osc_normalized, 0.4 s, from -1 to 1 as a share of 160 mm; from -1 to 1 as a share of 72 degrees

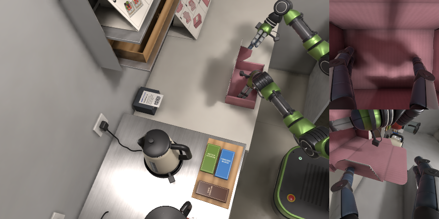R 601 -317 211, 32 93 -17, -28 27 92, 126, tips 0 -78 144, 12 74 146, -12 74 147. L 589 -206 18, 42 1 -91, -2 -100 -3, 126, tips 0 75 146, 12 -74 146, -12 -76 146. Base. Camera 471 605 1386, 30 -36 -88, -91 -38 -16

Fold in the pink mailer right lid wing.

[0.068, 0.192, -0.006, 0.042, -0.044, 0.005, -1.00, 0.000, 0.006, -0.001, 0.000, 0.000, 0.000, 0.000, 0.000, 0.000, 0.000, 0.000, 0.000, 0.000, 0.000, 0.000, -0.88, 0.000, 0.000, 0.000, 0.000, 0.000, 0.000, 0.000, 0.009, -0.003, 0.000, 0.000, 0.000]
